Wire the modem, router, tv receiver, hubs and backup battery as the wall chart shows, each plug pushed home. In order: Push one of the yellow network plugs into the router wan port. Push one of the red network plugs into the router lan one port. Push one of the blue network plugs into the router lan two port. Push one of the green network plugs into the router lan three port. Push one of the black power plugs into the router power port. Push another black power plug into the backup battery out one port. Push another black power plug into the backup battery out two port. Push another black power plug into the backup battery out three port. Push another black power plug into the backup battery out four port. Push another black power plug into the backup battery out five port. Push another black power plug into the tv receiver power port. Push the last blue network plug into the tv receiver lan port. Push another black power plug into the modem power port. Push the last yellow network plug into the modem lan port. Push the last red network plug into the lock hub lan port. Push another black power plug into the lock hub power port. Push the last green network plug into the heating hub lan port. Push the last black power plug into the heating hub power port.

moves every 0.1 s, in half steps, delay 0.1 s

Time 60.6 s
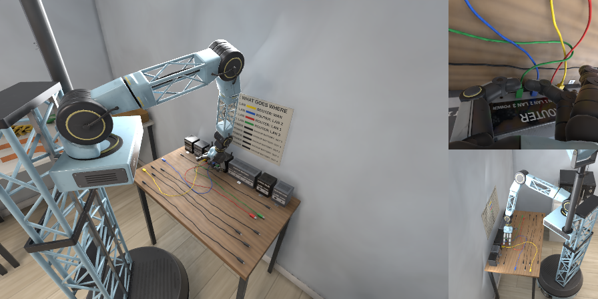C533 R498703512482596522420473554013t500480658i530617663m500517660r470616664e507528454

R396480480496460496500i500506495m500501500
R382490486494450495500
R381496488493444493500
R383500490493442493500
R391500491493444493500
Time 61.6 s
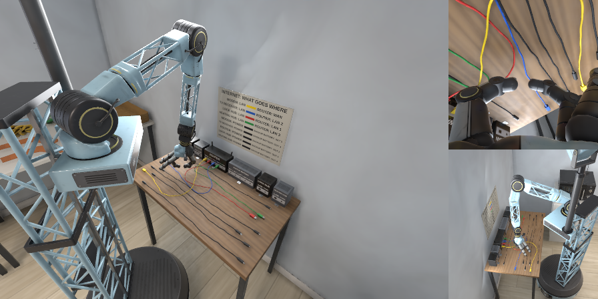C533 R446700505484599500404485475018t500478657i530625657m500520660r470625657e469518489

R417500493500456494500
R417500493500460494500
R417500493501462494500
R411500493501462494500
R407500490501462494500e360498528
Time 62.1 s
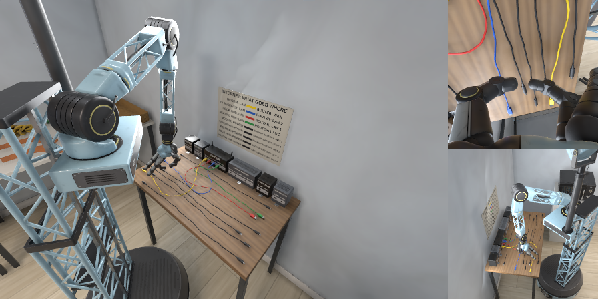C533 R422700503492600496423491437018t500478657i530625657m500520660r470625657e430516505

R415500489501466494500e371500519
R431500492502474496500e397500511
R453500496502482498500e430500506
R478500498e466500501
R494500499e490500501
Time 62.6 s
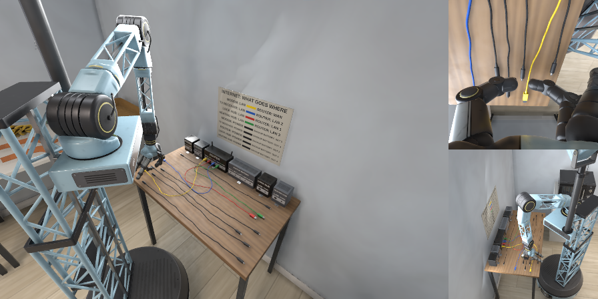C533 R404701501496600496440494420018t500478657i530625657m500520660r470625657e408516507

Re502500500
hold
hold
hold
R507518493500504500500
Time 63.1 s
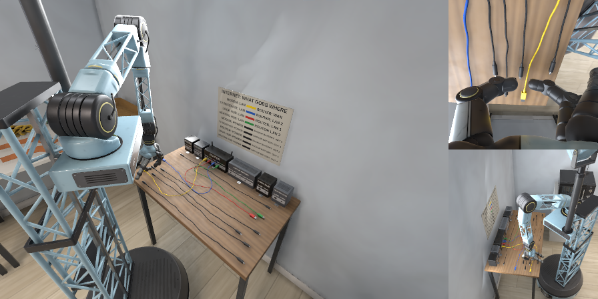C533 R403701501496600496440494420018t500478657i530625657m500520660r470625657e407516507

R515538489498508500500
R517554487498510500500e524556520
R513558489498510500500
R507548491
R502534498500502500500
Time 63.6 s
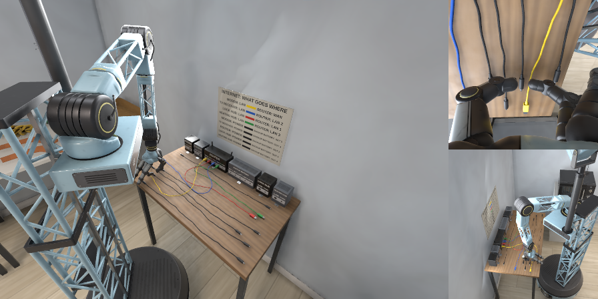C533 R407712498496600494435493425018t500478657i530625657m500520660r470625657e411529512

R500516500
hold
hold
R500500498t500504501m500496500
Rt500506501m500495500
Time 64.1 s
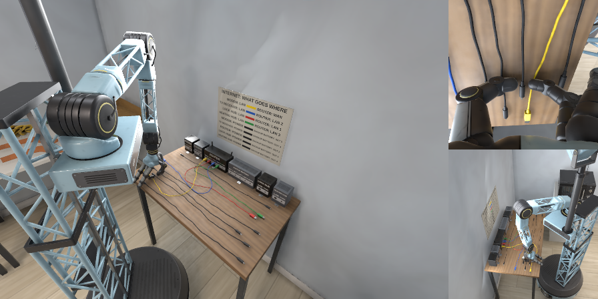C533 R407715498496600494434493425017t500478658i530625657m500519660r470625657e411531513

Rm500495500
Rt500505500m500495500
Rt500504500m500495500
Rt500504500m500495500
Rt500504500m500495500
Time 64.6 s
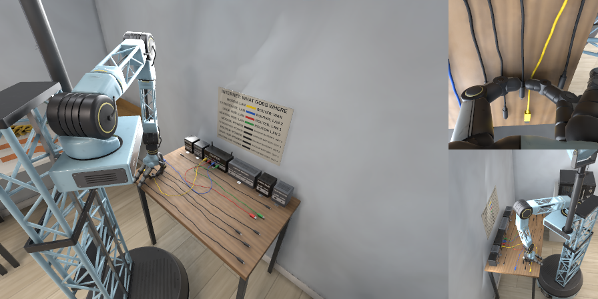C533 R407715498496600494434493425003t500485659i530625657m500512660r470625657e411531513

Rt500504499m500494499
Rt500505499m500494499
Rt500501498i500499501m500497498r500499501
Rt500503498i500495504m500494497r500497503
Rt500504497i500493506m500493496r500493506
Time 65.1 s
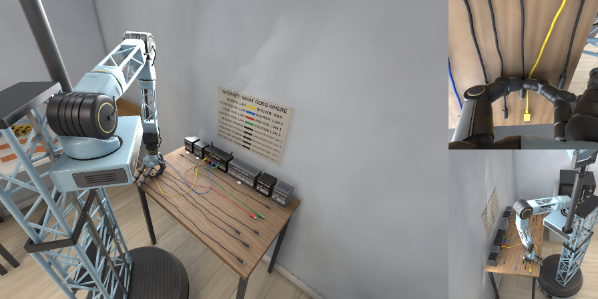C533 R407715498496600494434493425000t500487658i530624657m500509661r470624657e411531513

Rt500505497i500492506m500492496r500491508
R500488500500502500500i500492506m500492495r500492507
R500470500500504500500i500492506m500491495r500492506
R502442500498510502500i500492505r500493505
R506414500496520502500i500492505r500494504
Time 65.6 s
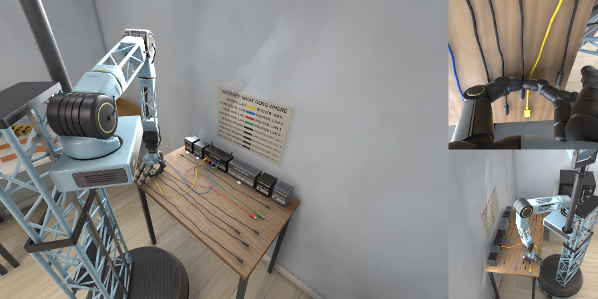C533 R407709498495600494432493427000t500487658i530612667m500508660r470612667e412524510

R520398498496532502500i500492505r500494504
R540394497494540504500i500492505r500494504
R560412497495542506500i500492504r500495503
R580442497495540506500i500492504
R586466495495538506500i500493504r500498501e616472448
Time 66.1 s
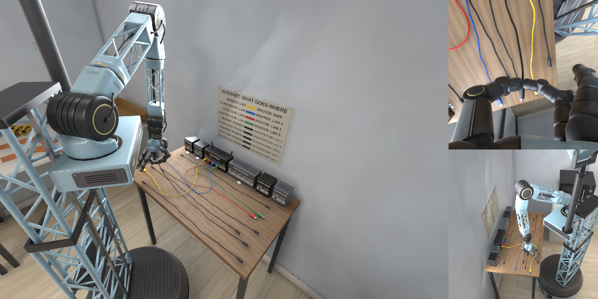C533 R419686498490599493412488454000t500487658i530600673m500508660r470604672e434502496

R594478496495540508500r500497501e616484448
R600486494495544508500e614492446
R606490493497546508500i500498501r500497501e614500442
R606494495497546508500r500495502e611504439
R606498495499546508500e607510435
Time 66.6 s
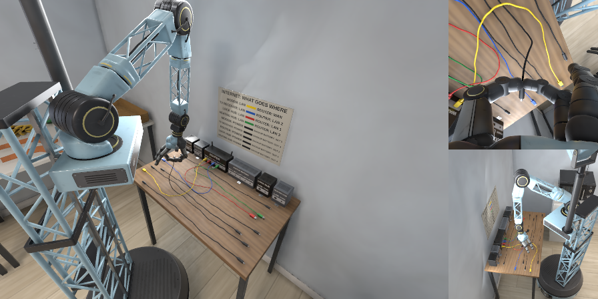C533 R445682497481598495402480492000t500487658i530595676m500508660r470600674e464500482

R608506493499548508500r500495502e605516431
R612514491499548510500e605526429
R614526493501548510500e603538431
R612538495503548508500
R604552493503546508500
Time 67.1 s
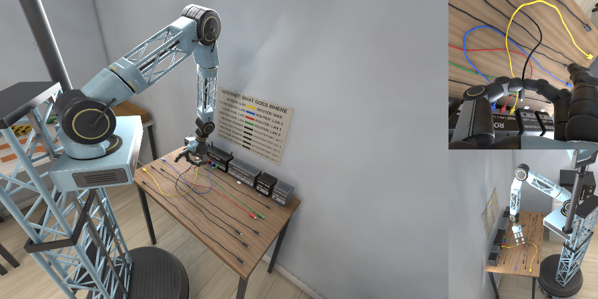C533 R474687495472596505410472535000t500487658i530595676m500508660r470595676e490508465

R596562494502540506500
R586568493502534504500
R570564496502528504500
R550550496502516502500
R532534497
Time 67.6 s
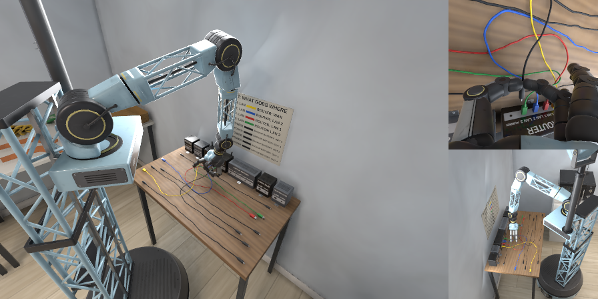C533 R495703494470594514425468558000t500487658i530595676m500508660r470595676e507526454

R514516499
R504504500502500498500
R500498500
hold
hold
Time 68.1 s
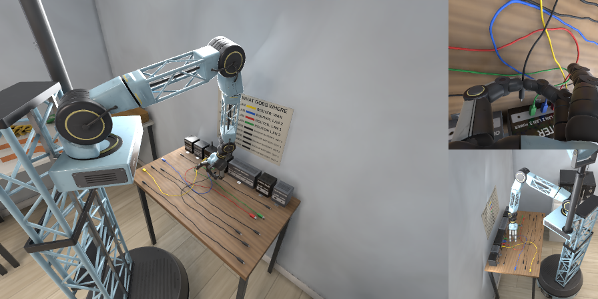C533 R497705494471594515425468558000t500487658i530595676m500508660r470595676e508528452

hold
hold
R513500515
R529502532e488506523
R540504543500498500500e485514531
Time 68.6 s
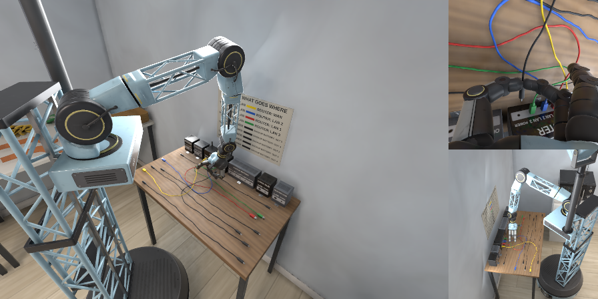C533 R499705496471594515425468558000t500487658i530595676m500508660r470595676e508529453

R542506545500496500500
R533508539
R520512528
R510512519
R505508512
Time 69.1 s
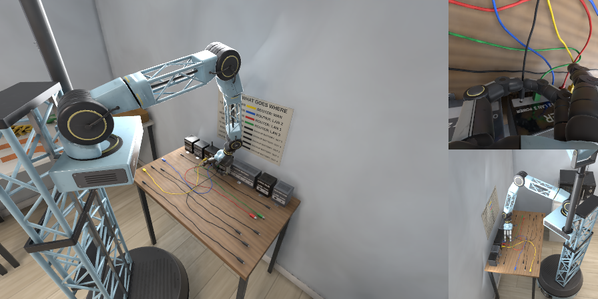C533 R507707506470594514424467556000t500487658i530595676m500508660r470595676e505533460

R506504505
R506500503502500498500
R504498506508500495500
R503494508513500491500
R503494508515500489500
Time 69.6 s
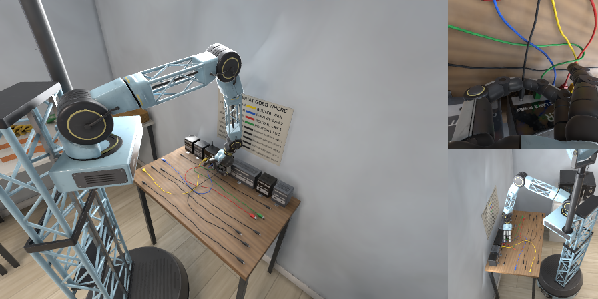C533 R508708508472595517423467555000t500487658i530595676m500508660r470595676e506535460

R505494510515500489500
R507494511511500493500
R509496511
R511496513
R511496515
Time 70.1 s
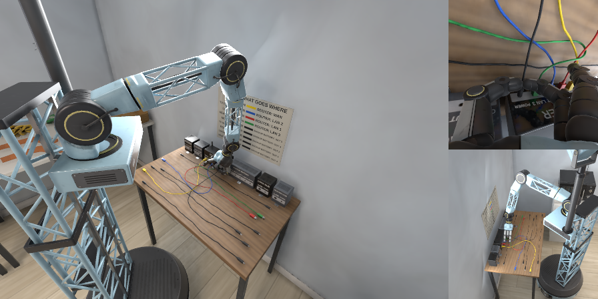C533 R508708509477594525422467553000t500487659i530595676m500508660r470595676e511535451

R513496515
hold
hold
R500496500t500503498m500496498
R493494491t500500501m500499500
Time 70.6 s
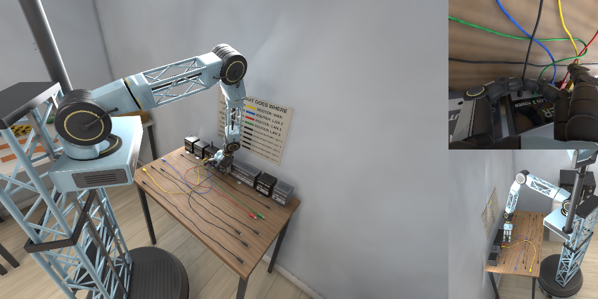C533 R508707509478594525422467553000t500487659i530595676m500508660r470595676e511535451

R494482476t500499500m500501500
R499468460500502500500
R517464434498516498500t500498499i500507497m500504500r500507497
R532472407494530499500t500495499i500517491m500507500r500518490
R545484390494540497500t500492499i500519489m500509500r500520488
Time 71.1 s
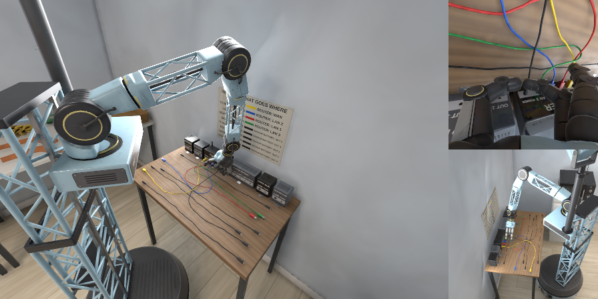C533 R510701499481595526426469559001t500485659i530598675m500510660r470598675e513528444

R551492383492548497500i500516490m500508499r500518488
R552498381490554497500i500513490m500505500r500513490
R553500383490556497500t500498500i500511491m500503500r500510493
R553502385490558499500i500506495r500506495
R555500385488562501500i500503497
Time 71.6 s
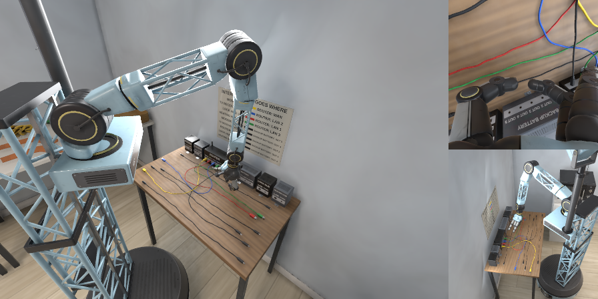C533 R524700468496597524460476589017t500478658i530619662m500519660r470622659e518522423

R555500385488562501500i500505496r500501499
R555500387488562501500r500501499
R554502383488562503500
R555500385488560505500
R557500385488556505500e497494508
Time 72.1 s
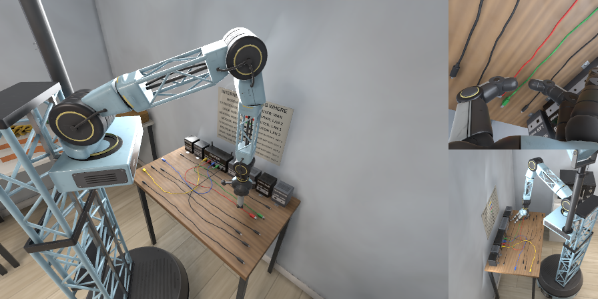C533 R539700437504599514516485598018t500478658i530624658m500520660r470624657e520519410

R557500387490554505500e498500520
R553500391492548505500
R550500402492540505500
R540500422494528504500
R526500448496518502500
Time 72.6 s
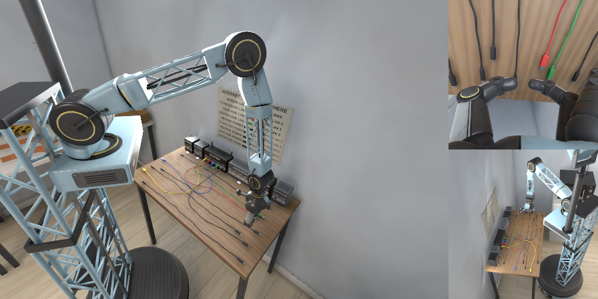C533 R553700408503600506557493582018t500478658i530624657m500520660r470624657e520519412

R512500471
hold
hold
R500500502
hold
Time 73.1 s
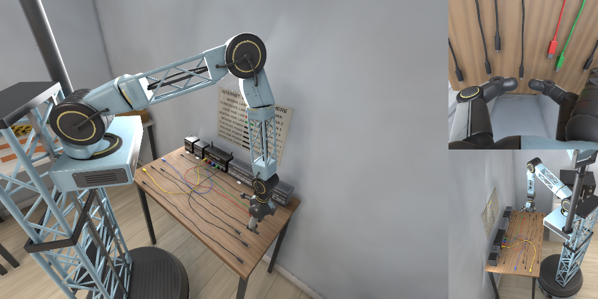C533 R555701403503600504561495579018t500478658i530624657m500520660r470624657e521521412

hold
R493518507
R485540513498500500500
R485556513
R487560511498500502500
R492550505e513546507
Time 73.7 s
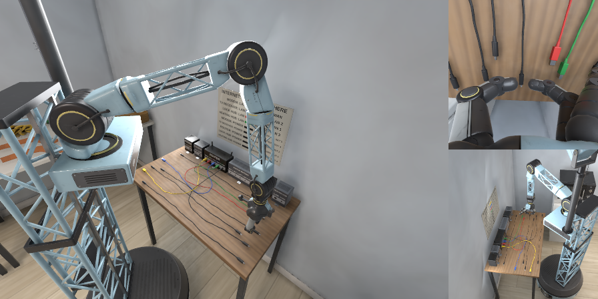C533 R553708405503600503561496579018t500478658i530624657m500520660r470624657e523527412

R498534502e508530501
R500516500
hold
hold
Rt500502500m500498500
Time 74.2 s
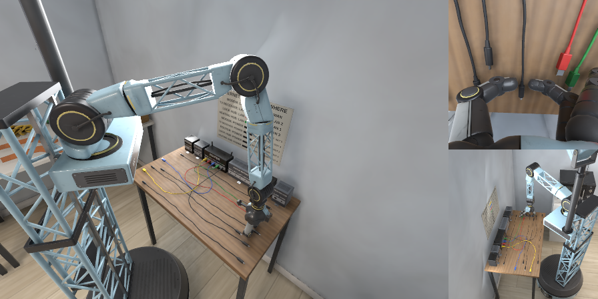C533 R552716406502600503562497579018t500478658i530624657m500520660r470624657e524534413

Rt500505500m500495500
Rt500505500m500495500
Rt500505500m500495500
Rt500504500m500495500
Rt500504500m500495500
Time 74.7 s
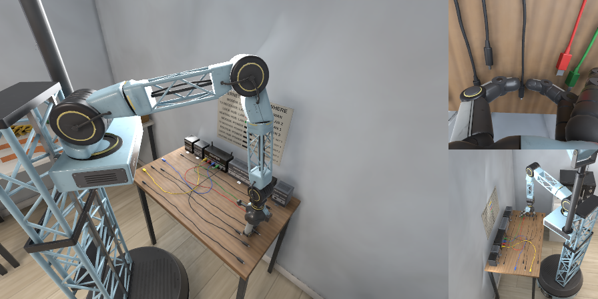C533 R552716406502600503561496579007t500483658i530624657m500514660r470624657e525534413

Rt500504500m500495500
Rt500504500m500495500
Rt500504500m500496500
Rt500500499m500498499
Rt500502497i500497502m500495496r500496503
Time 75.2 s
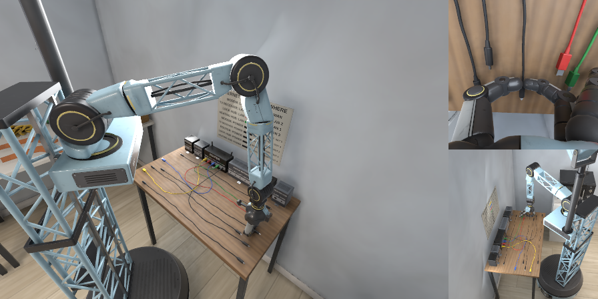C533 R552715406502600503561496579000t500487659i530624657m500509661r470624657e524534413

Ri500495505r500494505
Rt500503498i500493506m500495497r500493506
R498496500t500504498i500492506m500494497r500494505
R498480500i500492506r500492506
R500458500500496498500t500505498i500492506m500493497r500492506
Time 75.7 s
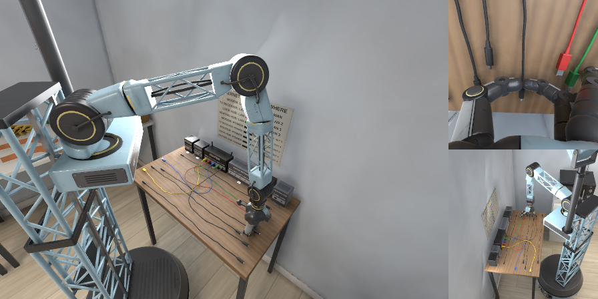C533 R552715406502600503561496579000t500487658i530616664m500508660r470617663e524534413

R498426504504484498500i500492505m500492496r500492505
R495404508506472498500i500492505r500492505
R486394521508462499500i500492505r500492505
R475400542508456499500i500492505r500492505e460408499
R463424567508452499500i500493504r500492505e463428509
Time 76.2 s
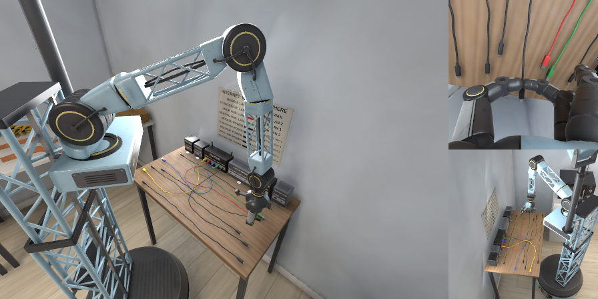C533 R550690411503600509538491592000t500487658i530604672m500508660r470604672e516510408

R451450586510450501500i500496502r500492504e473452510
R446472597510446503500
R444482601510444503500i500498501
R444490603510444503500i500498501r500497501
R442496603510444503500
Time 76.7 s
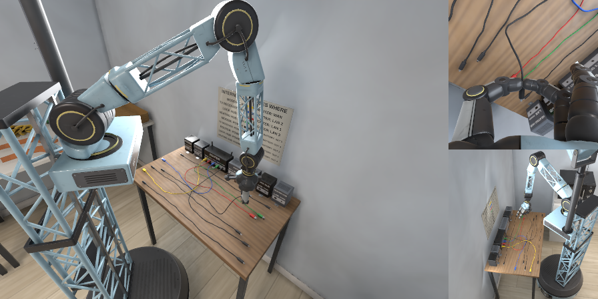C533 R536682436496598517490483598000t500487658i530598675m500508660r470596676e511502412

R444504603510446505500
R444512603511446507500e500520550
R448524601511448507500e503532558
R448536597509450507500
R451550590507452507500
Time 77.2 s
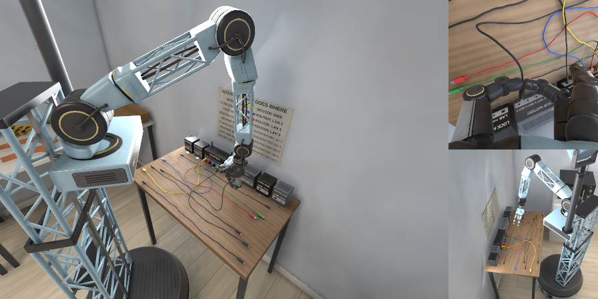C533 R521687463482596520446474580000t500487658i530598675m500508660r470594676e511509427

R455560586507456507500
R460566578506462505500
R465564563504470504500
R474552546502482502500
R483536532e499538532
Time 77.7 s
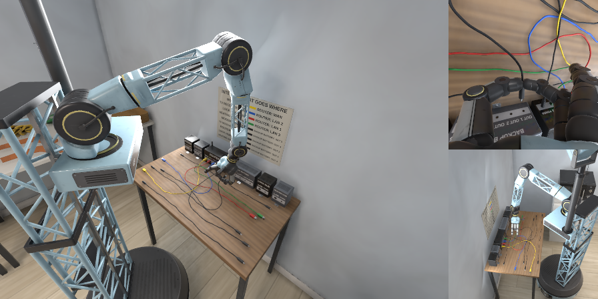C533 R511702480471595516426468559000t500487658i530598675m500508660r470594676e513523440

R491518515e498518518
R498504504502500500500
hold
hold
hold
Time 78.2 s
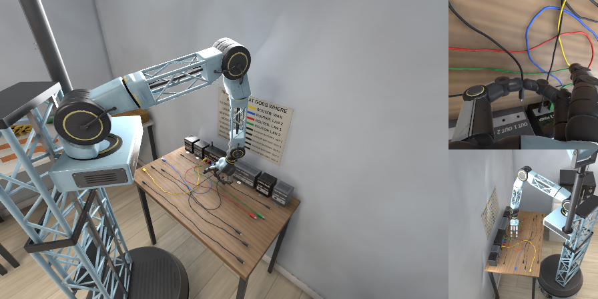C533 R509705483471594516425467558000t500487658i530598675m500508660r470594676e513528445

hold
R500500498
hold
hold
hold
R515500515
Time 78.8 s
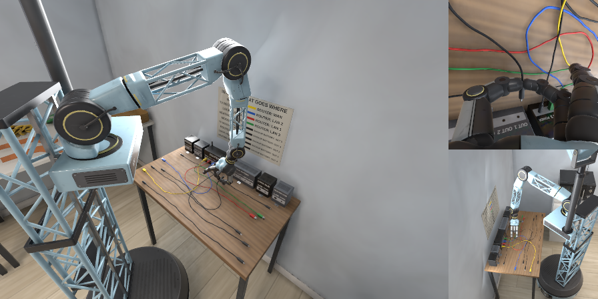C533 R509705483471594516425467558000t500487658i530598675m500508660r470594676e513528444

R531502532498498500500
R540506543
R542508547498496500500
R533510539
R522510528
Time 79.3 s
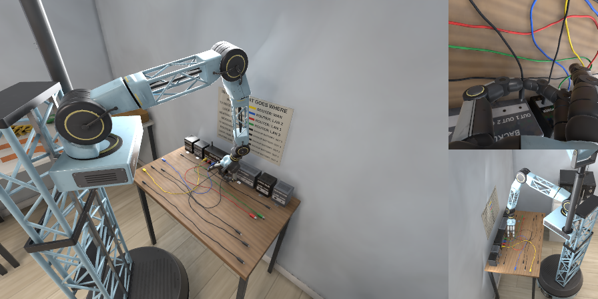C533 R517706491470594514424467557000t500487658i530598675m500508660r470594676e511532450

R512510519
R505508512
R505506508
R504502506502500498500
R504496506507500493500
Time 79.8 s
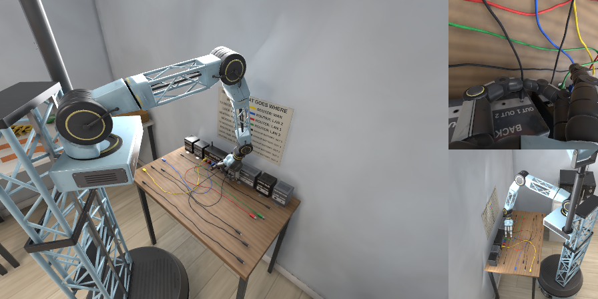C533 R520709496470594514424468557000t500487658i530598675m500508660r470594676e510536454

R503492508513500491500
R505492508515500489500
R507494509515500489500
R507496511
R509496511506502498500
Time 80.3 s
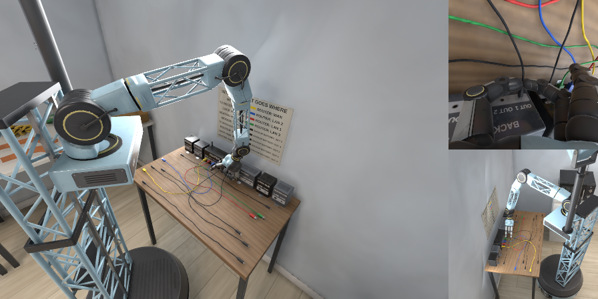C533 R521708497478595524422468553000t500487659i530598675m500508660r470594676e515535444

R511496513
R513496515
hold
hold
R502496502i500499500r500501500
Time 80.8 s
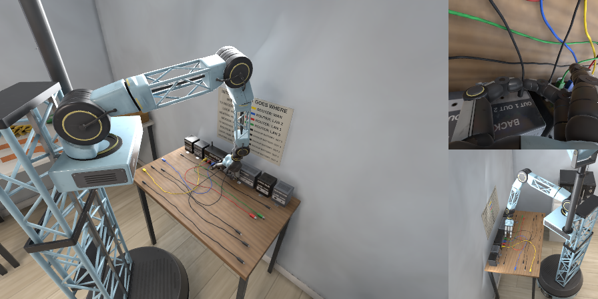C533 R521708498478594525422467554000t500486659i530598675m500508660r470594676e515535444

R495494492t500502497i500506496m500496497r500508496
R494482478t500496499i500516490m500505499r500517491
R495468460t500492500i500517490m500511500r500522487e498464480
R503464434498512498500t500492500i500516489m500512500r500520487e504454455
R511472409496528498500t500494500i500513490m500508501r500515488e513456433
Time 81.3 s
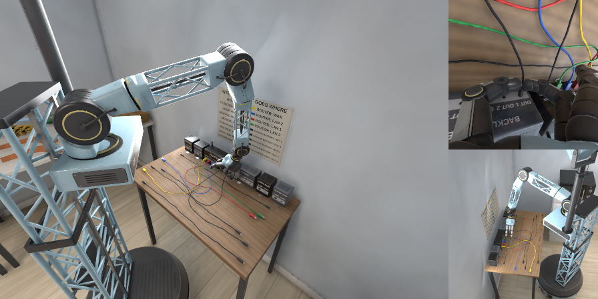C533 R521703493479594526422468554008t500482658i530612667m500514660r470613667e516528438

R517484388494540497500i500511491r500509492e519464414
R520490378492548497500i500507495e518472408
R520496378490554497500i500504497e516480408
R520500378490558499500e514484408
R520500378490560499500
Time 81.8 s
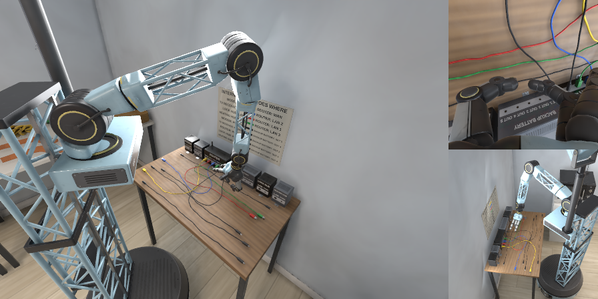C533 R526700463492597525451475583018t500478658i530625657m500519660r470624657e520521413

R522500376488562499500i500502498
R522500378488562501500
R522502380488564503500
R522502378488562503500
R524500378488560505500
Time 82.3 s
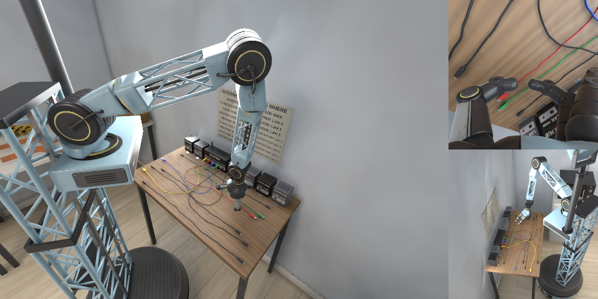C533 R532700430504599516506484599018t500478658i530623659m500519660r470624657e521519393

R522500378490558505500
R524500382490554505500
R523500386493548507500
R522500398495540506500
R517500420494528504500
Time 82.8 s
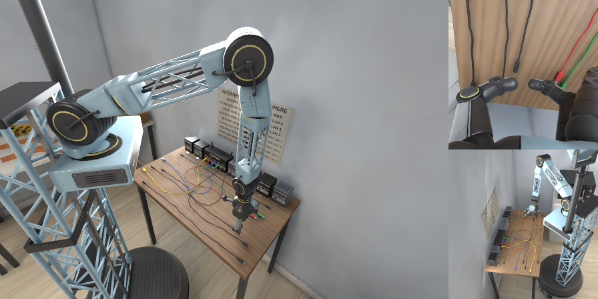C533 R538700401504600507550492586018t500478658i530623659m500519660r470624657e521517386

R511500443496518502500e501500510
R506500473
R501500492498502500500
hold
hold
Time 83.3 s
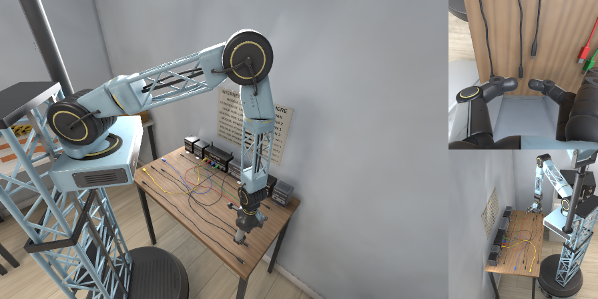C533 R540701388503600505562495578018t500478658i530623659m500519660r470624657e521517386

hold
R492520505
R485540509498498500500
R485556509498496500500
R489558509498494500500
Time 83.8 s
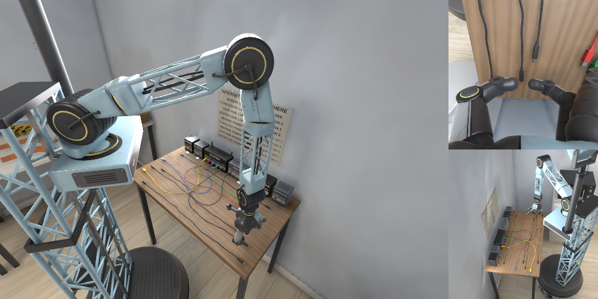C533 R539705388503600503562496578018t500478658i530623659m500519660r470624657e522521385

R492548503
R496534502
R500516500
hold
hold
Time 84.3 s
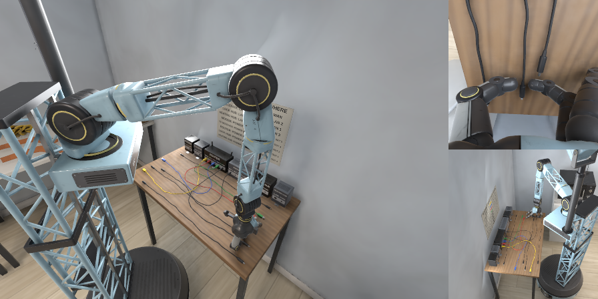C533 R537716390502600503560497580018t500478658i530623659m500519660r470624657e525531381

Rt500502500i500502498m500498500
Rt500505500m500495500
hold
Rt500504500m500495500
Rt500504500m500495500
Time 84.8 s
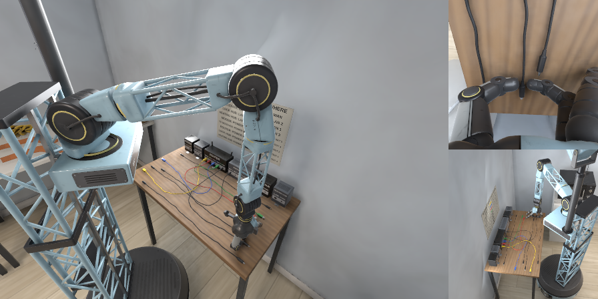C533 R537715390502600503560496580011t500481658i530622660m500516660r470624657e525531380

Rm500495500
Rt500504500m500495500
Rt500504500m500495500
Rt500504500
Rt500500499m500499500
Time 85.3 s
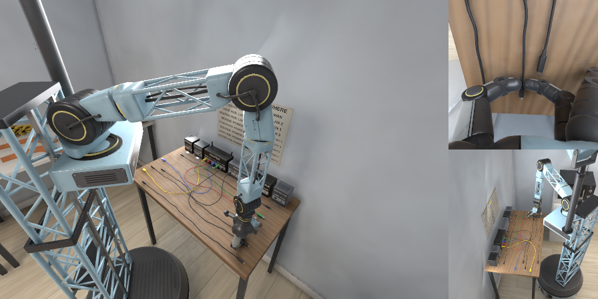C533 R537715390502600503560496580000t500486658i530622660m500509661r470624657e525531380

Rt500501498i500502498m500496497r500498502
Rt500502498i500499501m500495496r500496504
Ri500497503r500494505
Rt500503498i500495504m500494497r500492506
Rt500504498i500494505r500492506
